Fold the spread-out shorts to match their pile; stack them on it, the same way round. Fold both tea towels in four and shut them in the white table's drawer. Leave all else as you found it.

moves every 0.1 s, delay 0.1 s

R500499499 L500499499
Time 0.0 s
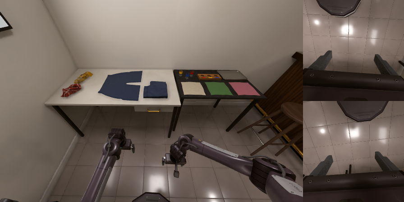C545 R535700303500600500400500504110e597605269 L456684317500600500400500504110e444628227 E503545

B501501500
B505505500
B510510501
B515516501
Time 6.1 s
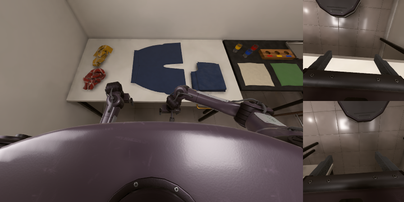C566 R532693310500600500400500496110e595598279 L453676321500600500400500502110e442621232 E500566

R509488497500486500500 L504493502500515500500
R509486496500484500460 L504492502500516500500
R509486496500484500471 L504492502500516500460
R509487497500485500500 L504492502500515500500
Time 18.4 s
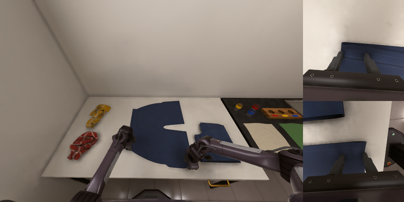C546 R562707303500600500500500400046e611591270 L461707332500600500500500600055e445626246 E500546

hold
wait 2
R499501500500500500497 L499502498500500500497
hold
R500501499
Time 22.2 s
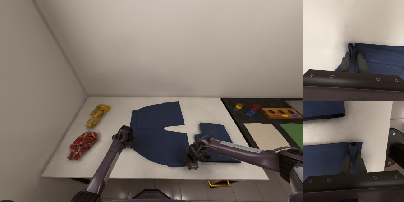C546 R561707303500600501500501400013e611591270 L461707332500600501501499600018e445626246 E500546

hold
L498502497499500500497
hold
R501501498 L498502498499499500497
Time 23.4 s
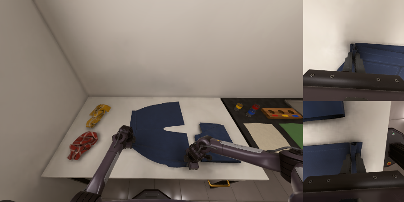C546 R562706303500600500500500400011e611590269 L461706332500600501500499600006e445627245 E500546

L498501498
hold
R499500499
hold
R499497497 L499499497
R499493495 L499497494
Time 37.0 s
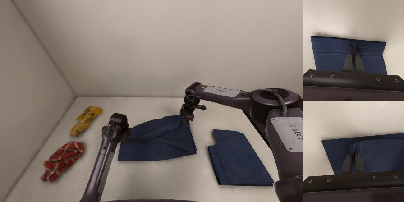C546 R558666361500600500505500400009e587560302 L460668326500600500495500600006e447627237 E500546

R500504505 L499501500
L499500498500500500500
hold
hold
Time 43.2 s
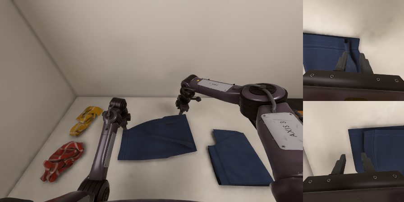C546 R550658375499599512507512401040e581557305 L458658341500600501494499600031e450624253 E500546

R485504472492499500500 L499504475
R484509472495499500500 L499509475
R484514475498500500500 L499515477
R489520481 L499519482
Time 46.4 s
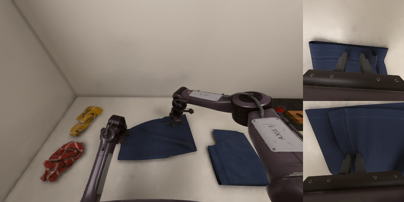C546 R541672357500600500509500400009e578565305 L457671325500600500494500600031e448627235 E500546

R500500499500500500497
hold
R500500498
hold
hold
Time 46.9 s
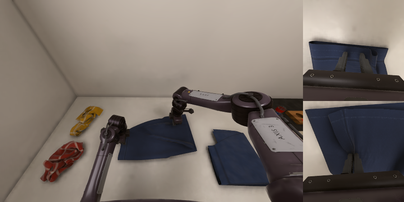C546 R541672358500600500509500400004e578565305 L457671325500600500494500600031e448627235 E500546

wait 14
R500499500500500500497 L500500502
R500497502 L499500505
R500496505 L499499509
R499495507501500500505 L500499511
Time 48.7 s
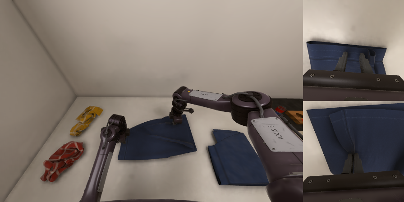C546 R541671358499600500509500400004e578565305 L457671327500600500494500600031e448627237 E500546

R499495507501500500505 L500500512
R500495507 L499500512
R500497507 L499499512
R500498507 L500499512
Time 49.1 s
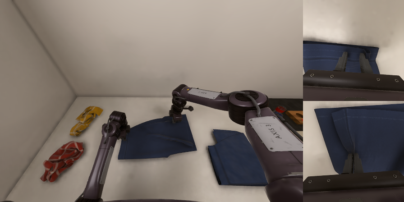C546 R541670362499600500509500400004e576565306 L457671332500600500494500600031e448627242 E500546

R499499506 L500500512
R500499506 L499500512
R500499506 L499500512
R500499507 L500499512
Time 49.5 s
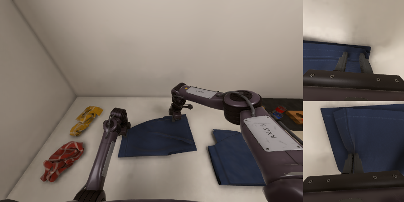C546 R540670365499600500509500400004e572565306 L457672337500600500494500600031e448626247 E500546

R499499506 L500499512
R499499506 L499499512
R500500506 L499499512
R500500506 L499499512
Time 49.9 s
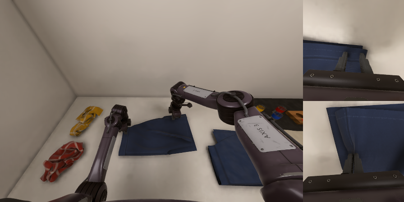C546 R540670368499600500509500400004e568566307 L456672344500600500494500600031e448625253 E500546

R500500506 L499499512
R500500506 L500499512
R500500506 L500500511
R500500506 L499499511
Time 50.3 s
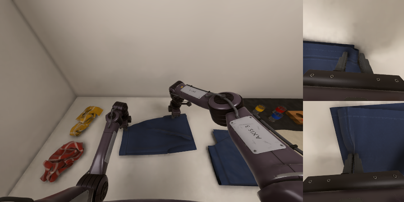C546 R540670372499600500509500400004e562568307 L456672349500600500494500600031e448623258 E500546

R500500504 L499499509
R500499502 L500499507
hold
hold
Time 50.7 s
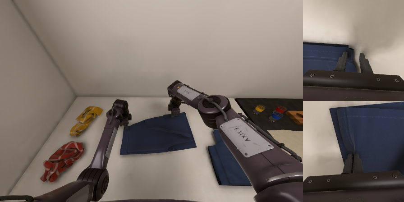C546 R540671375499600500509500400004e554571306 L456672353500600500494500600031e448621262 E500546

hold
hold
hold
R502499495
hold
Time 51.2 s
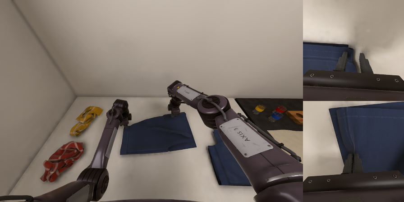C546 R540671375499600500509500400004e554571306 L456672353500600500494500600031e448621263 E500546

R501498495
hold
hold
hold
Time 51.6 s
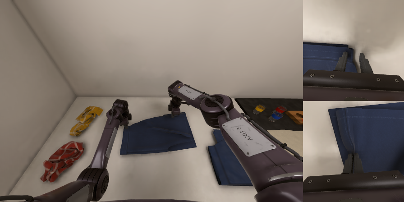C546 R540671374499600500509500400004e556570306 L456672353500600500494500600031e448621263 E500546

hold
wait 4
Le500496508
hold
Le501494511
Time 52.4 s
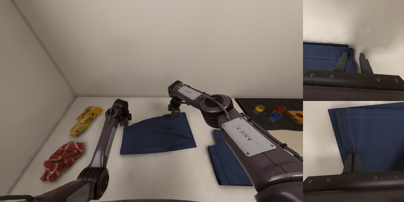C546 R540671374499600500509500400004e555570306 L456672353500600500494500600031e448621263 E500546

Le502493513
Le503493513
L500500499e504491514
Le507490518
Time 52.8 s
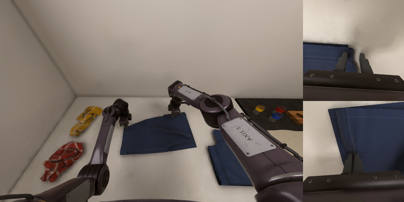C546 R540671374499600500509500400004e555570306 L456672353500600500494500600031e448620266 E500546

Le510489515
R501498497 Le513487517
Le517483522
L500496498500500500495e499501494
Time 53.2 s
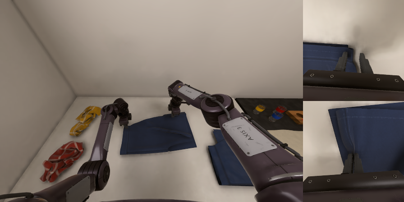C546 R540670374499600500509500400004e556570306 L456671353500600500494500600031e448618268 E500546

L502487497e506481525
L506479495501500500500e513489516
L511468494502500500495e520499496
L516470491500500499500e513509479
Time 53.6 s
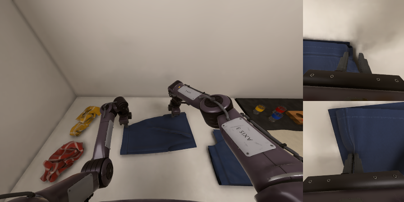C546 R540671374499600500509500400004e556571306 L458666353500600501494499600021e451617269 E500546

L521480487500500497495e502511476
L525488487501500494500e460497511
L529494487500500493495e454484537
L538496483502499490500e466485534
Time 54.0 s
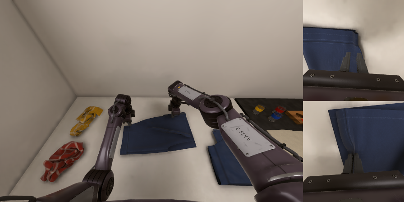C546 R540671375499600500509500400004e555571307 L464658351503600498494502600011e453621262 E500546

L552497475505498487497
L563496471507497485500
L570496470507498485497
L568496473505498487500
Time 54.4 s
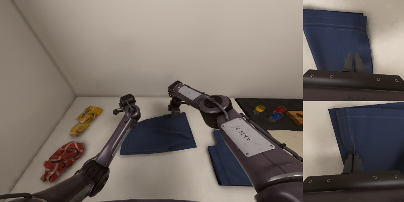C546 R540671374500600500509500400004e555571306 L479656345514599499493502600000e448619267 E500546

L553496482501499491500e528499497
L540497489500499493500e526497499
L523498494
hold
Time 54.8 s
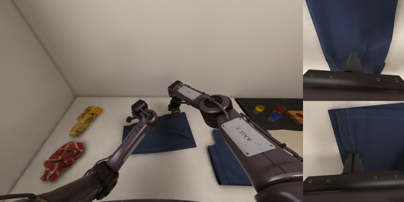C546 R540671374499600500509500400004e555571306 L500655338526596503492500600000e456619266 E500546

R500498496500500499500
R500498496
hold
hold
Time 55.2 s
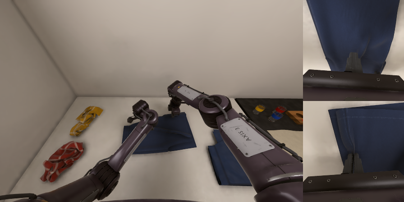C546 R540671374500600500509500400004e554571306 L502655338527596503492500600000e458619266 E500546

hold
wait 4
L497500500501500503500
L495501502503499506500
L493502504505499509500e497500500
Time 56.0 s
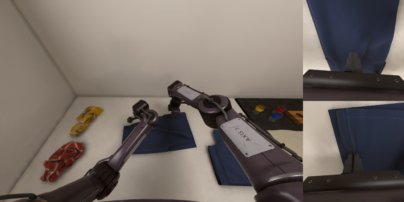C546 R540671374500600500509500400004e554571306 L501655338525597503492499600000e457619266 E500546

L492502504507499512500e494500500
L493502503507498513500e490499504
L495502503507498512500e490499506
L497502503509499509500e492501501
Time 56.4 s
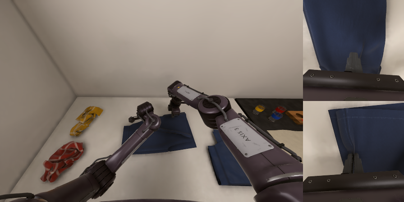C546 R540671374500600500509500400004e554571306 L498657340509599512491489599000e453619267 E500546

L499501503512499506500
L502501502513500504500
L503500502514500502500e500507483
L504500501512500501500
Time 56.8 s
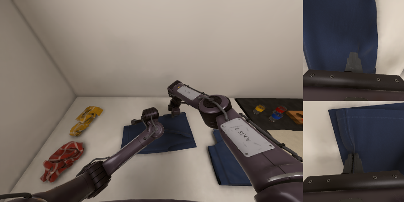C546 R540671374500600500509500400004e554571306 L498658342498597525491475596000e449620265 E500546

L504499500509500500500
hold
L501499499501500500500
hold
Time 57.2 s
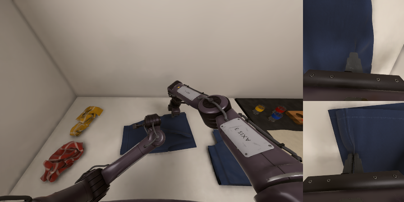C546 R540671374500600500509500400004e554571306 L500658343497592540492460591000e449622261 E500546

hold
hold
hold
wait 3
L499498499e497500500
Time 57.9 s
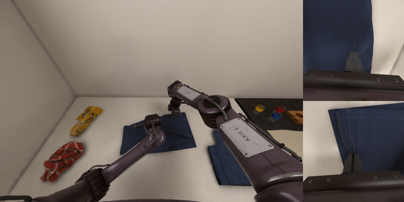C546 R540671374500600500509500400004e554571306 L500658343497592540492460591000e449622261 E500546

Le491501499
Le489501498
Le489502497
Le491502496
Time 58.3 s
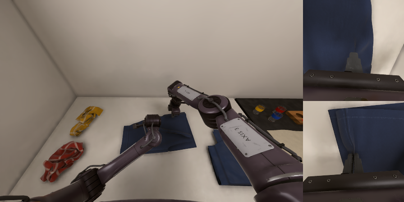C546 R540671374500600500509500400004e554571306 L500658343496592540492460591000e445622261 E500546

Le493501495
hold
Le495501496
hold
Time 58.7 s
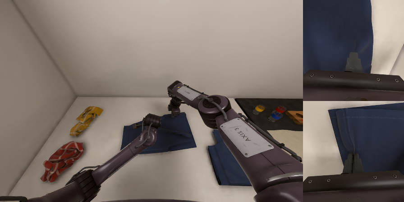C546 R540671374500600500509500400004e554571306 L500658343497591540492460591000e440622259 E500546

Le496501498
hold
hold
hold
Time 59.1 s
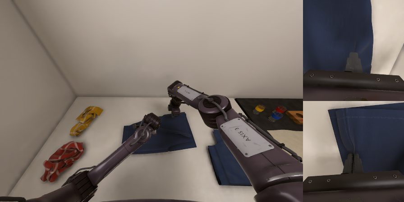C546 R540671374500600500509500400004e554571306 L500658343496591540492460591000e438623258 E500546

hold
Le499498503
hold
L498500498e502498507
Le505498509
